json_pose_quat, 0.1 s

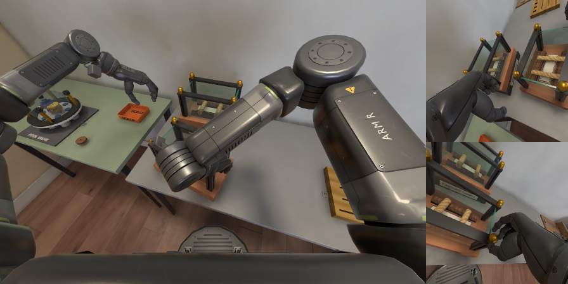R 294 8 216, 0 -1 -100, 79 -61 0, 24, tips 20 28 123, 26 72 126, 4 61 122, -12 65 121, -28 66 110. L 564 270 291, -1 0 -100, -43 90 1, 46, tips 15 -16 124, 21 -77 126, 4 -77 125, -12 -78 122, -28 -79 109. Base. Head 0 51. Camera 70 2 649, 62 0 -79, 0 -100 0
{"right": {"position": [0.294, 0.008, 0.216], "rotation": [0.002, 0.898, 0.441, -0.001], "gripper": 0.024, "thumb": [0.020, 0.028, 0.123], "index": [0.026, 0.072, 0.126], "middle": [0.004, 0.061, 0.122], "ring": [-0.012, 0.065, 0.121], "little": [-0.028, 0.066, 0.110]}, "left": {"position": [0.564, 0.270, 0.291], "rotation": [0.004, 0.220, -0.976, -0.002], "gripper": 0.046, "thumb": [0.015, -0.016, 0.124], "index": [0.021, -0.077, 0.126], "middle": [0.004, -0.077, 0.125], "ring": [-0.012, -0.078, 0.122], "little": [-0.028, -0.079, 0.109]}, "base": [0.000, 0.000, 0.000], "head": [-0.001, 0.898]}

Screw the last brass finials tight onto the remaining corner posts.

{"right": {"position": [0.293, 0.008, 0.216], "rotation": [0.000, 0.817, 0.576, -0.001], "gripper": 0.036, "thumb": [0.016, 0.022, 0.124], "index": [0.022, 0.072, 0.126], "middle": [0.004, 0.074, 0.125], "ring": [-0.012, 0.071, 0.121], "little": [-0.028, 0.073, 0.110]}, "left": {"thumb": [0.016, -0.016, 0.124], "index": [0.021, -0.078, 0.125]}, "head": [0.000, 0.897]}
